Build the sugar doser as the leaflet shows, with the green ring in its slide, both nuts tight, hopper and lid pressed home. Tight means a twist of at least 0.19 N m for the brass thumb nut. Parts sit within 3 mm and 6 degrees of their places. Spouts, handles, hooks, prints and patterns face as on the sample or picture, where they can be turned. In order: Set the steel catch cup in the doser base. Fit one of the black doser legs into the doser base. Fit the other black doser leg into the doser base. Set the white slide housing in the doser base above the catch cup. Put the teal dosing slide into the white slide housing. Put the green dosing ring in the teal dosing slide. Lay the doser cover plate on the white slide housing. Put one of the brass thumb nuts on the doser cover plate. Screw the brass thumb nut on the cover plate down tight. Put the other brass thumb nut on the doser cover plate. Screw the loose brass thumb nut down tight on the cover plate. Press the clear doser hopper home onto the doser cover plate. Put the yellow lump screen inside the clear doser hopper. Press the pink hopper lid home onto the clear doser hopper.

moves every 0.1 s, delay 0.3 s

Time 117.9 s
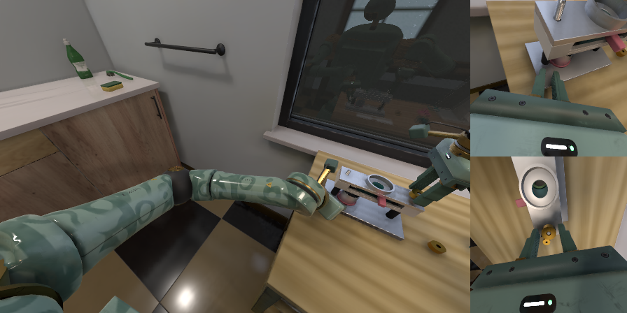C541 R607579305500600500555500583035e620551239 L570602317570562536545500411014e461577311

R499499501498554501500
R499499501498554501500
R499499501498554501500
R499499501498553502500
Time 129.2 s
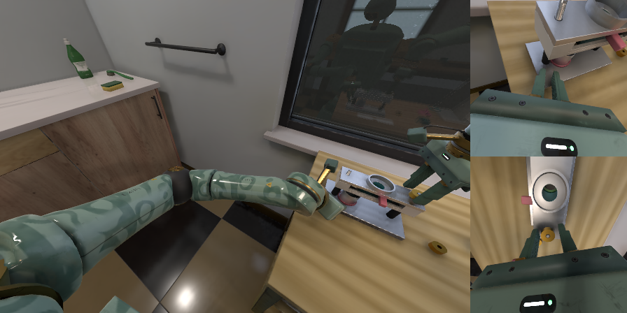C541 R607579305500600500520500598038e618511235 L570602317570562536545500411014e461577311

R500500499501446500500
R500500499502447500500e503509500
R500500500502446499500
R500500500501446499500
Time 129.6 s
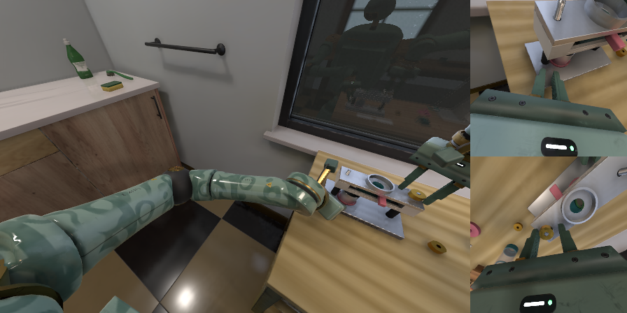C541 R607579305500600500442500581038e620517235 L570602317570562536545500411014e461577311

R501501499501446500500
R501500499501447500500
R500500500501446499500
R499500500502446499500
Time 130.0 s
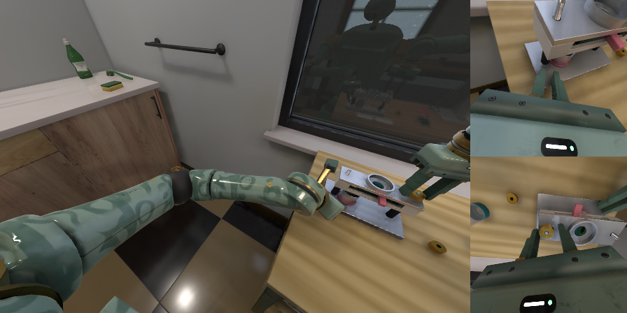C541 R607579305500600500401500513038e622522234 L570602317570562536545500411014e461577311

R500500500502447500500
R501500499501446500500
R500500500501446499500
R499500500502446499500
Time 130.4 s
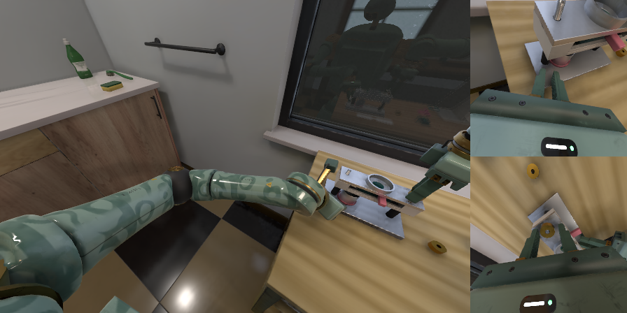C541 R607579305500600500423500436038e623528234 L570602317570562536545500411014e461577311

R500500500502446500500e500508500
R501500499501446500500
R500500500502446499500
R500501500502447499500
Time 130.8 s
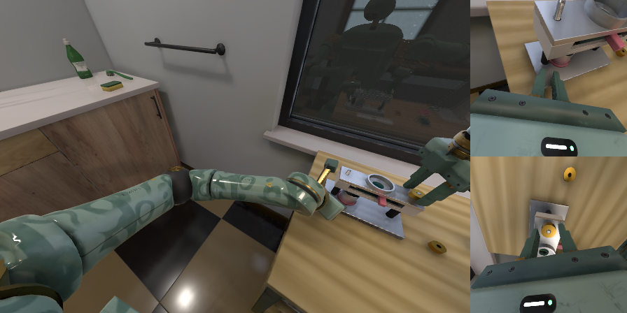C541 R607579305500600500494500400038e623533235 L570602317570562536545500411014e461577311

R500500500501447500500
R500500500501446500500
R500500500502446500500
R500500499502446500500
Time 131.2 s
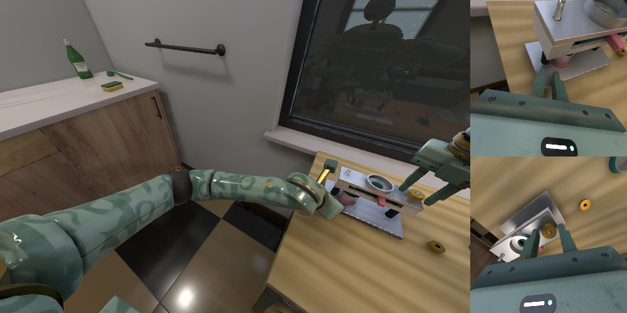C541 R607580305500600500569500427038e623538236 L570603317570562536545500411014e461577311

R500500499502447500500
R500500500502446499500
R500500500502446499500
R500500500501446500500
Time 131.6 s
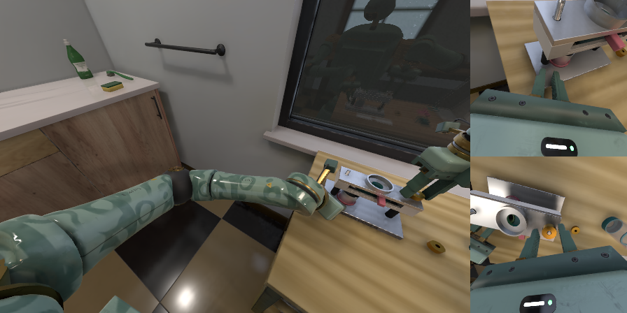C541 R607579305500600500600500500038e622543237 L570603317570562536545500411014e461577311

R500500500501450500500
R500500500501469500500
hold
R500500500500499500500
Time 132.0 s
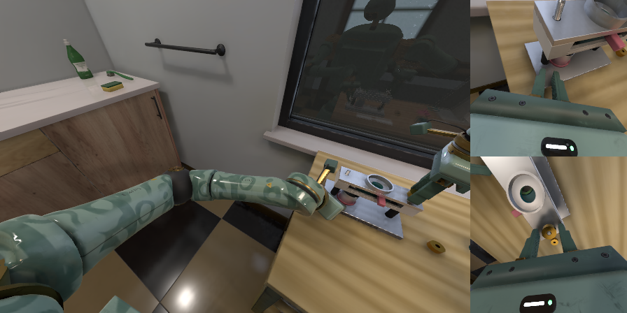C541 R607579305500600500569500573038e621549238 L570603317570562536545500411014e461577311

hold
R500500500500501500462
R500500500500508500500
R500500500499518500500
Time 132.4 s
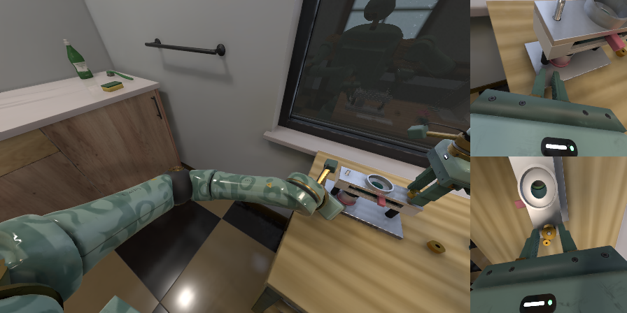C541 R607579305500600500554500584038e620551239 L570603317570562536545500411014e461577311

R500500501499533500500
R500499501498547500500
R500499501498553501500
R500499500498554501500
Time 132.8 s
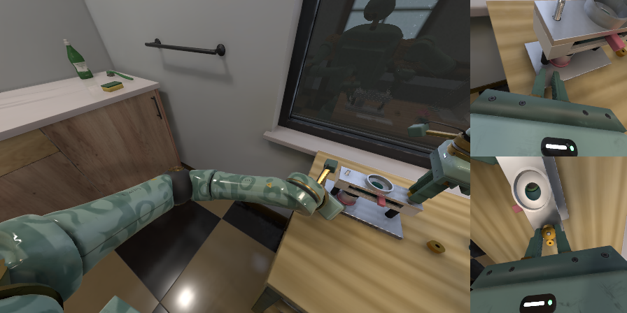C541 R607580306500600501569500572025e621550239 L570603317570562536545500411014e461577311

R500499501498554501500
R499499501498554502500
R499499501498554502500
R499499501498555502500
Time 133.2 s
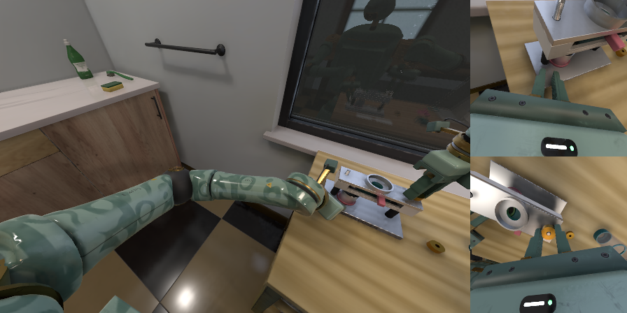C541 R607580306501600501600499501025e622544237 L570603317570562536545500411014e461577311

R499499501499554502500
R498499501499554501500
R498499502499554501500
R498499502499554502500
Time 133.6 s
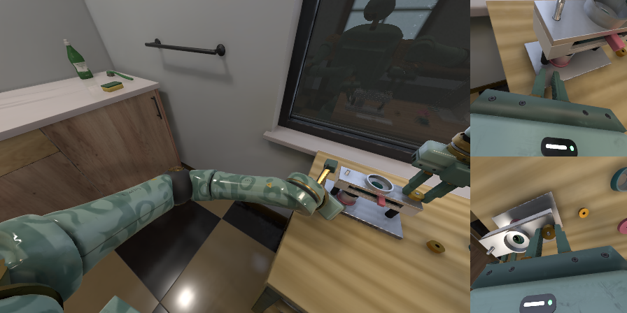C541 R607580305501600500569499427025e623538236 L570603317570562536545500411014e461577311

R498499502498554502500
R498499502498554501500
R498499502499554501500
R498499503499555501500
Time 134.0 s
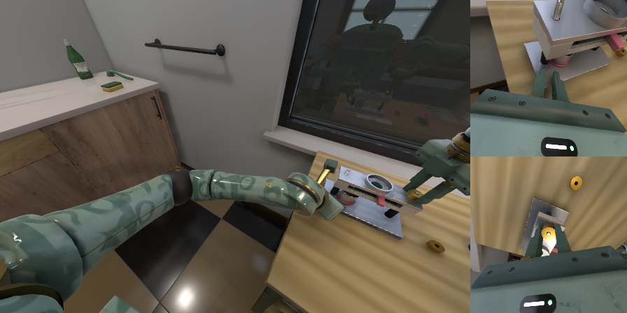C541 R607580305501600500493500400025e623533235 L570603317570562536545500411014e461577312

R498499503498554501500
R497499503498554502500
R497498503499554502500
R497498503499553502500
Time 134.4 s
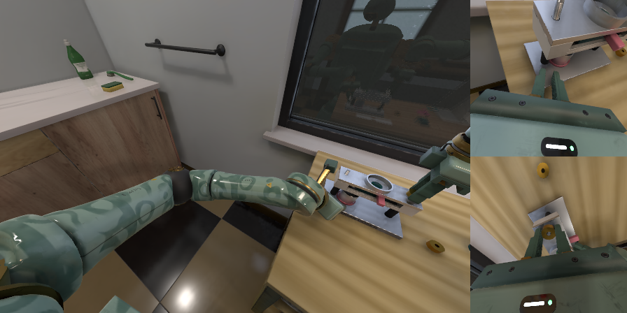C541 R608580305501600501422501437025e623529235 L570603317570562536545500411014e461577312

R497498503499553502500
R497498503499554502500
R497498503499554502500
R497498503499554502500
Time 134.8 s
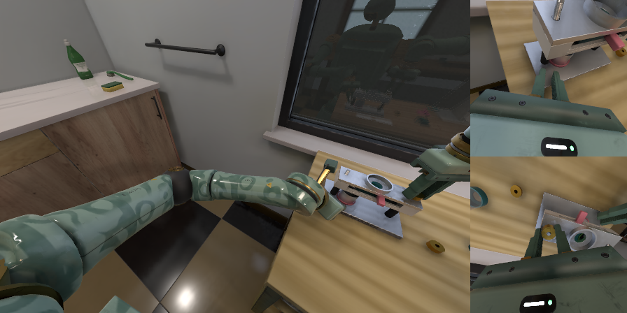C541 R608580305502600500401502514025e622524235 L570603317570562536545500411014e461577312

R497498503500554502500
R497499503500554502500
R497499503500554502500e493484503
R497499503499554502500
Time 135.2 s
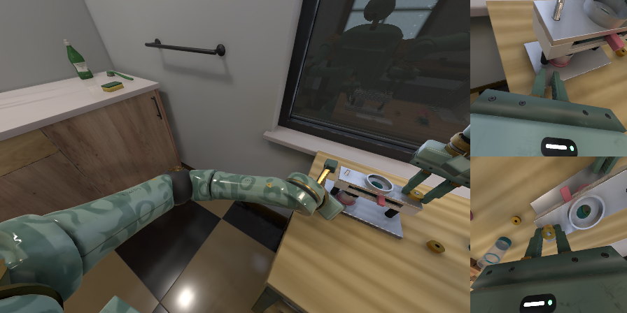C541 R608580305501600499442501582025e621519235 L570603317570562536545500411014e461577312

R497499504499554502500
R497499503499551501500
R497499503500531501500
R497498503500511501500
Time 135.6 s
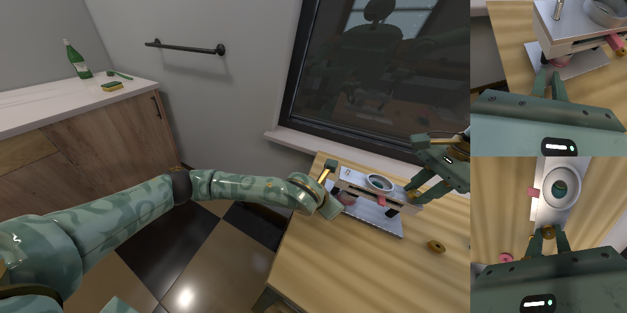C541 R608580305500600500520500598025e618512235 L570602317570562536545500411014e461577312

hold
hold
R497498503500491501513
R497498503500481501500
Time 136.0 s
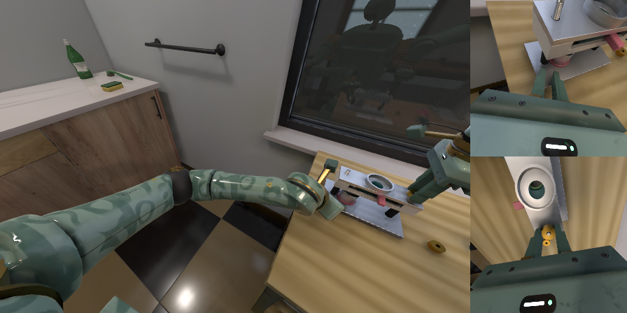C541 R608580305501600500556499583025e617509235 L570602317570562536545500411014e461577312

R498499502501468500500
R500500499501457500500
R500500499501451500500
R500500500501451500500
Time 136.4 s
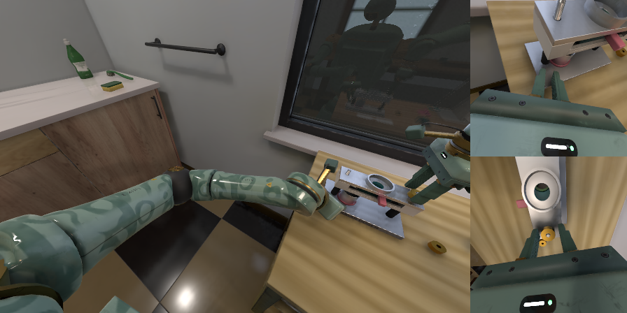C541 R607579306500600500540500592038e617509235 L570602317570562536545500411014e461577311

R500500500501450499500
R500500499501450499500
R500500499501451500500
R500500500501450500500e503509498
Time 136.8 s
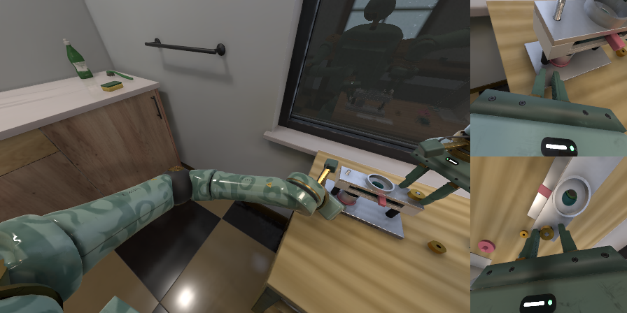C541 R607579306500600500468500595038e620515235 L570602317570562536545500411014e461577311

R500500500502451500500
R500500500501451499500
R500500500501451499500
R500500500501451500500
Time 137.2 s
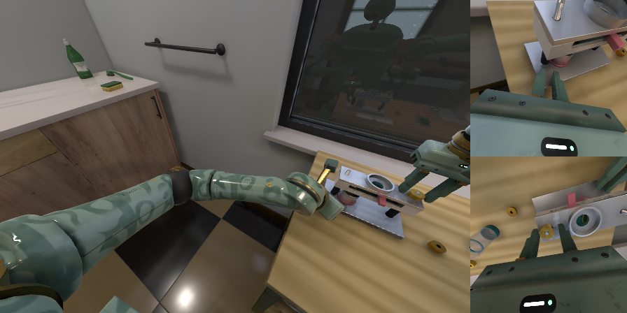C541 R607579305500600500412500547038e621520235 L570602317570562536545500411014e461577311

R500500499501451500500
R500500499502451500500
R500500500502452499500
R500501500501454499500
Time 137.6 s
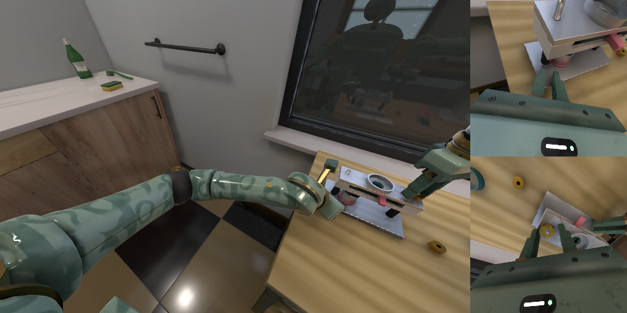C541 R607579305500600500403500474038e622525235 L570602317570562536545500411014e461577311

R500500500500471500500
R500500500500490500500
hold
hold
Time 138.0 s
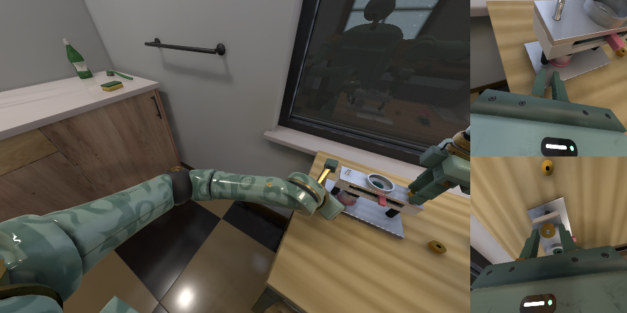C541 R607579305500600500442500419038e623530235 L570602317570562536545500411014e461577311

R501499499500509500462
R502499499500515500500
R501500499500514500500
R501500499500510500500
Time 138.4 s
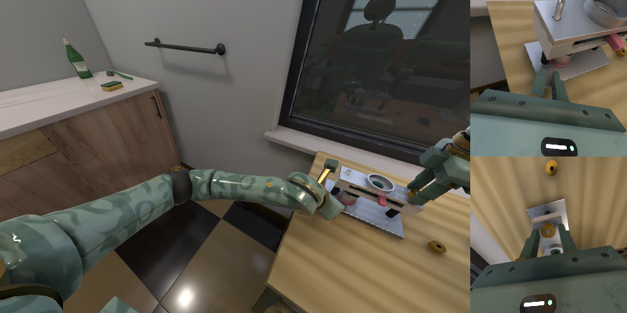C541 R607579305500600500443500418035e623530235 L570602317570562536545500411014e461577311

hold
R501500499499502500500
hold
hold
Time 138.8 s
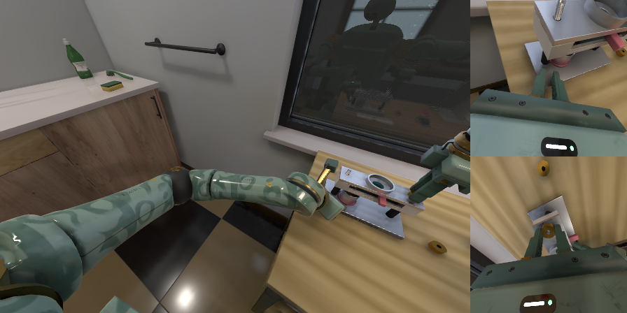C541 R607579305500600501430501429025e623530234 L570602317570562536545500411014e461577311

R501500499499508500507e499494500
R501500499499517501500
R501500499499525501500
R501500499499530501500
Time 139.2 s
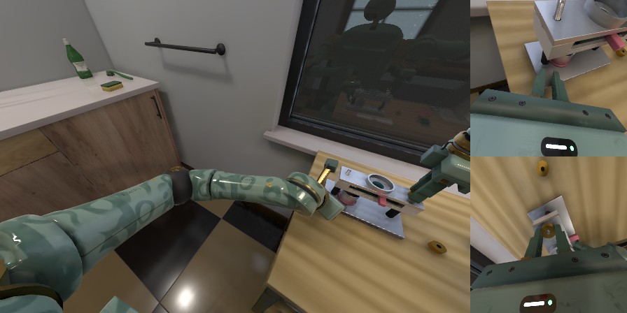C541 R607579305500600500428501431025e623529234 L570602317570562536545500411014e461577311

R500500499498533501500
R500499499498532501500
R500499499499520501500
R500499499499507500500
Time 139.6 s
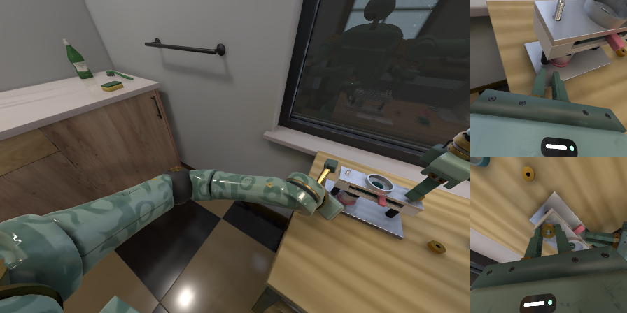C541 R608580305500600501407501463025e623527234 L570603317570562536545500411014e461577311

hold
hold
R500499499499521501500
R500499499499538501500
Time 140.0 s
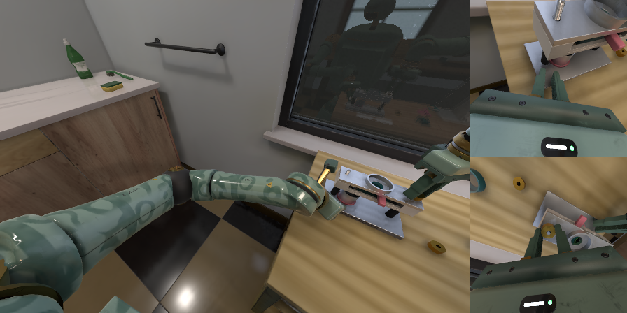C541 R608580305500600500401500486025e622525234 L570603317570562536545500411014e461577311

R499499499499528501500
R499499499499511501507
hold
R499499500500502500500
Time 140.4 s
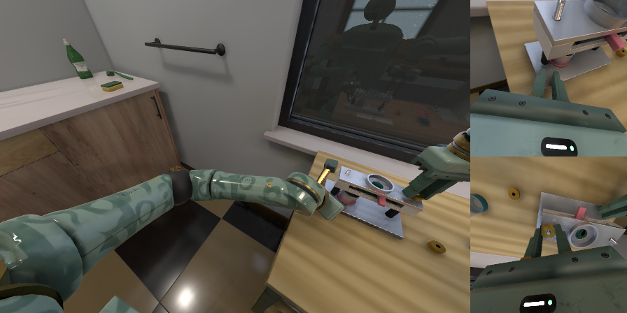C541 R608580305500600500402500518026e622524234 L570603317570562536545500411014e461577311

hold
hold
hold
hold
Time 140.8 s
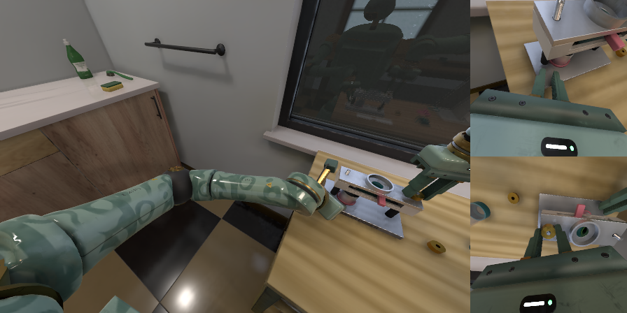C541 R608580305501600500402500522026e622523234 L570603317570562536545500411014e461577311

R499499500500501501514
hold
R500500500500500500500
hold
hold
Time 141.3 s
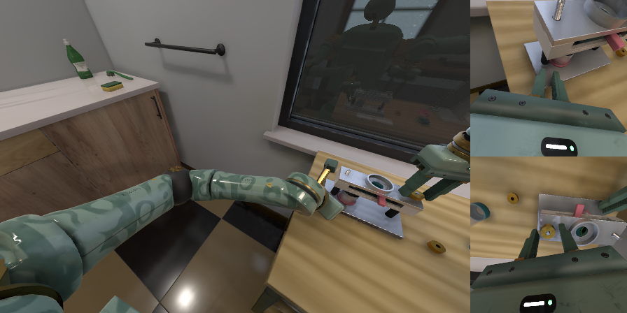C541 R607579305500600500403500523040e622523234 L570603317570562536545500411014e461577311

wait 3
R501501500
hold
R500500500
hold
hold
R500489499500499500500 L495496498
R501478498500497499500 L491488495
R504474491500489495500 L488478494500500500500
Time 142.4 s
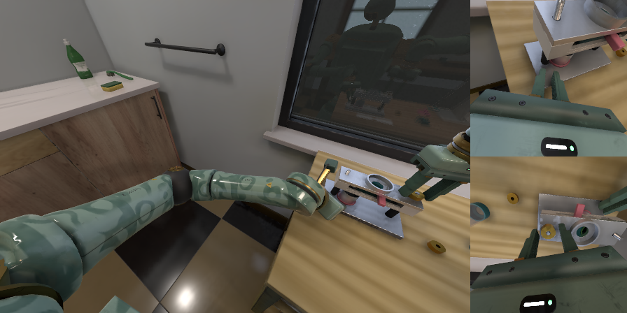C541 R608580305500600500403500523040e622523234 L570603317570562536545500411014e461577311

R507476484500481492500 L487474493
R510479480500475490500 L490469494500500499500e496491506
R511482478499472489500 L494465496e501488506
R511483477498471488500 L497461497
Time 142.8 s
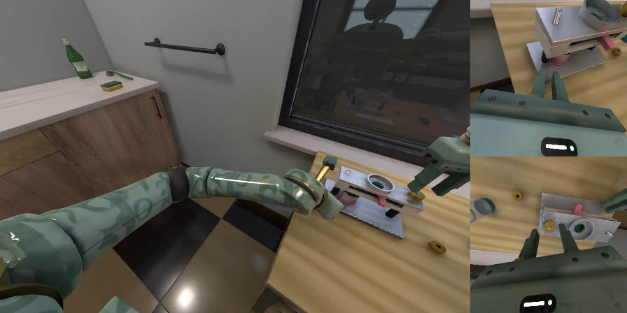C541 R608572303503600500401503515040e622520232 L566598315569563535545500411014e459576313

R511483478498472488500 L499460498
R511483478497472488500 L499465499
R511482478496471488500 L500474499
R510482478494472488500 L500487499
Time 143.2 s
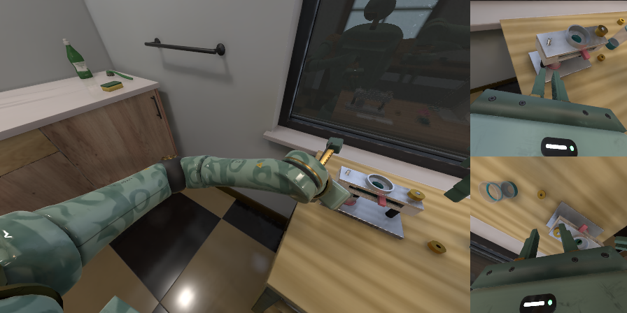C541 R613564294518598503405519475040e624518224 L563583314570562536545500411014e459570316

R510482477493472488500 L500495500
R510482478492472488500
R510482478492473488500
R511482478492473488500
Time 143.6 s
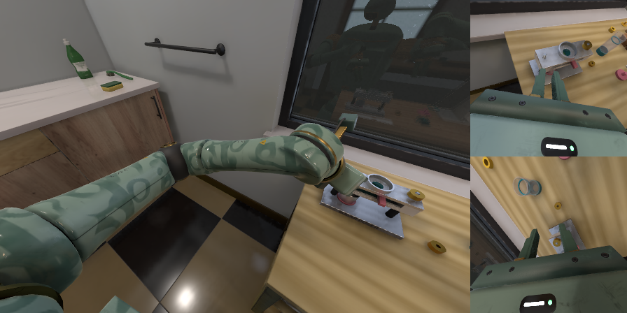C541 R618556285533594508429531437040e627518215 L563572314570562536545500411014e461563318

R510482478492473489500
R510482478492473490500
R509482478492472490500
R508482479492471492500
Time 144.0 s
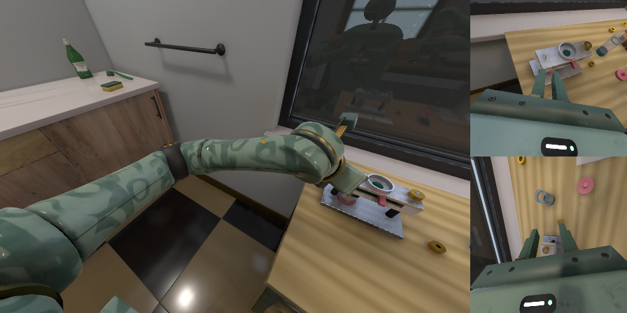C541 R622548276545588514468531411040e628520206 L563572314570562536545500411014e461562318

R508482479492471494500
R508482479492471495500
R507483479492471496500
R506483479493471497500
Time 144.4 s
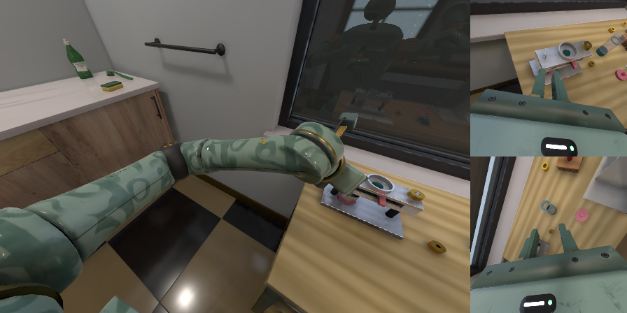C541 R626540266549584524512520403040e629524195 L563572314570562536545500411014e461562318

R505484480493472498500
R504487483494476498500
R503490488495483498500
R501495494497491499500
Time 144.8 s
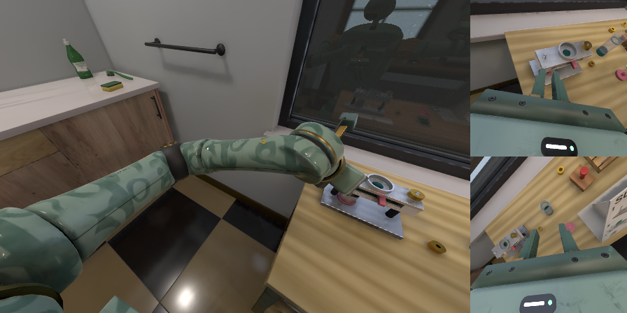C541 R629533257541585534554507416040e628529185 L563572314570562536545500411014e461562318

R500498498
hold
hold
hold
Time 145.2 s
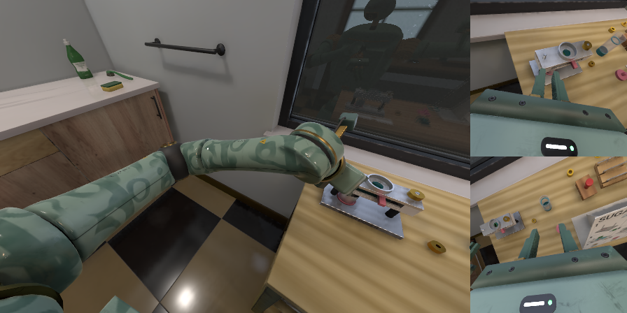C541 R631529252533587537574500433040e627531181 L563572314570562536545500411014e461562318

B499498493
B497494481
B495490468
B492486455
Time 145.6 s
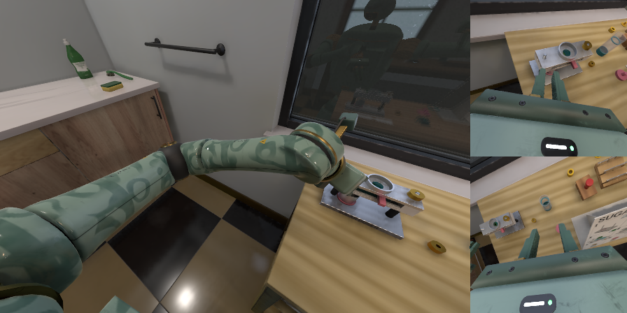C541 R631529252533587537574500433040e627531181 L563572314570562536546500411014e461562318

B490482444
L500499498 B489480437
B488479430
B488478427
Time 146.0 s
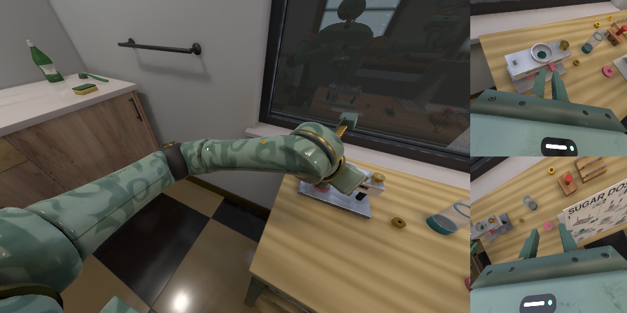C541 R631529252533587537574500433040e627531185 L563572314570562535545500411014e458562318

B487477426
B487478429
B488479432
B490481438
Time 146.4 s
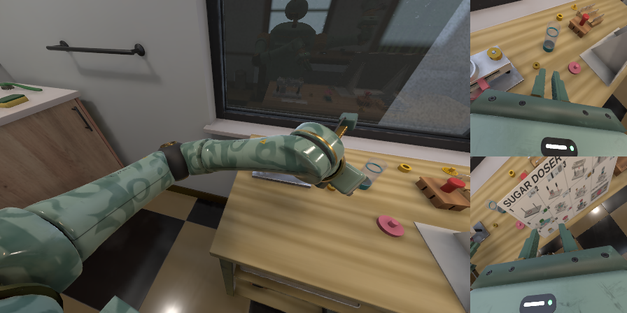C541 R631529252533587537574500433040e626531186 L563572314570562536545500411014e457562318

B491484448
B493487459
B495491471
B498495484
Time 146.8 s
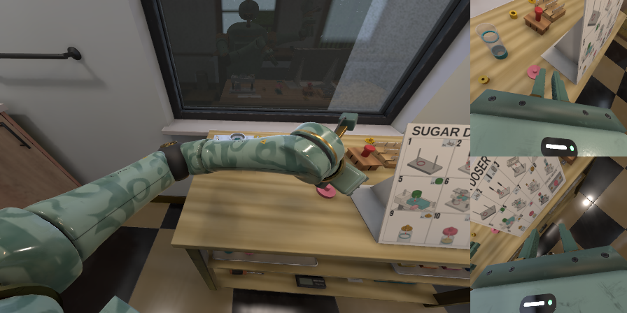C541 R631529252533587537574500433040e626531185 L563572314570562536546500411014e458562318

hold
hold
hold
hold
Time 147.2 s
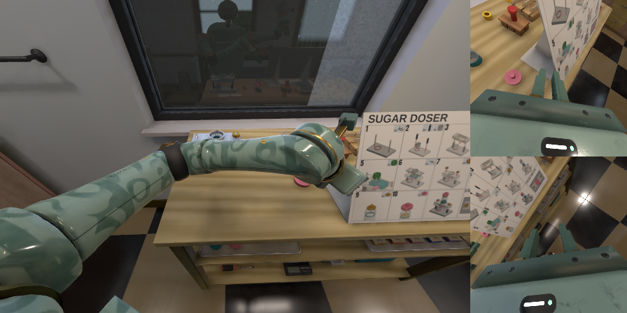C541 R631529252533587537574500433040e627531182 L563572314570562536546500411014e461562318

hold
hold
L493502506499495501538
L487506514497489502500
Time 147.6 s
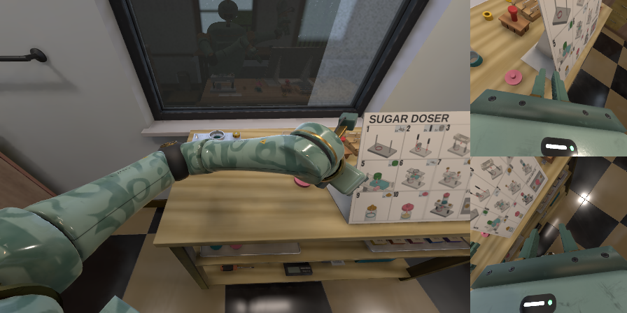C541 R631529252533587537574500433040e627531181 L563572314570562536545500411014e461562318

L480510521495483502500
L474513527494478503500
L470514531493475504500
L469514532492474505500
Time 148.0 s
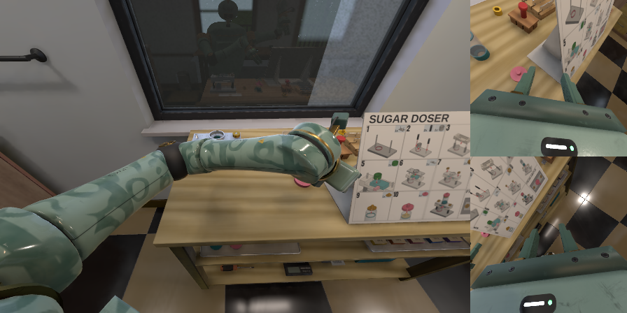C541 R631529252533587537574500433040e627531181 L559573318565564541555498417052e460562318

L468515532492473505500
L468515531493473505500
L468515530493473504500e497499501
L468514530493473504500e497499501
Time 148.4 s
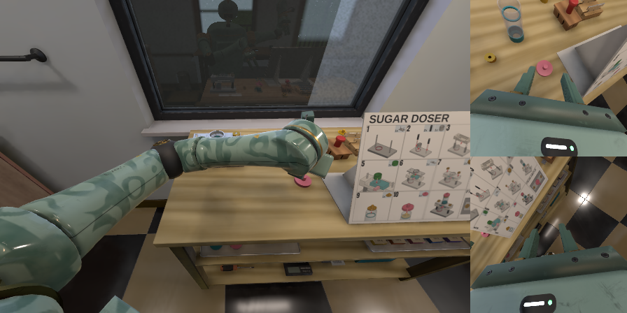C541 R631529252533587537574500433040e627531181 L546580331542573554582494443052e457562319

L468514529493474505500
L471512526493477504500
L477510520494481503500
L482508515496485502500
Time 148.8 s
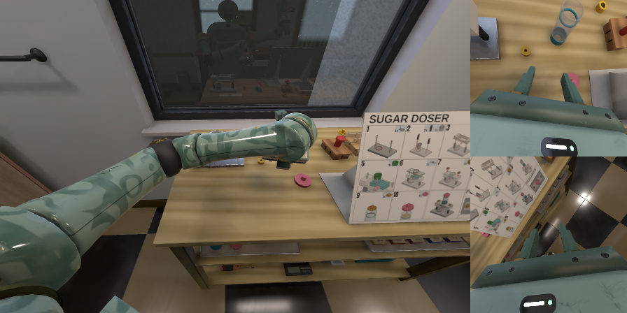C541 R631529252533587537574500433040e627531181 L532586345514580558598496481052e455561320

L490504508498492502500
hold
hold
hold
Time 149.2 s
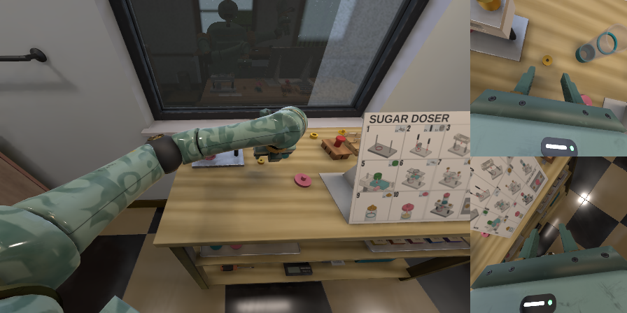C541 R631529252533587537574500433040e627531181 L523591353496585553600500508052e454559321

hold
L500506503
L500513508
L499520512
L499523513501499499500
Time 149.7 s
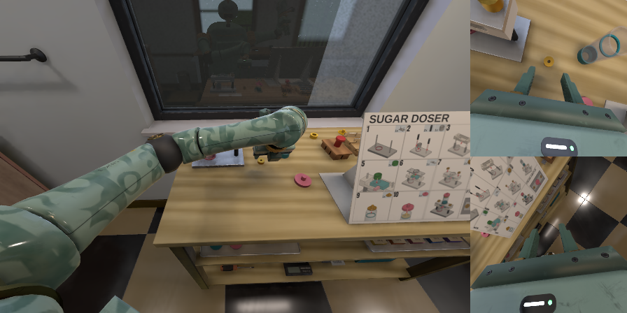C541 R631529252533587537574500433040e627531181 L523591353495585553600500508052e454559321

L499521513
L499519511
L499515509
L499512507
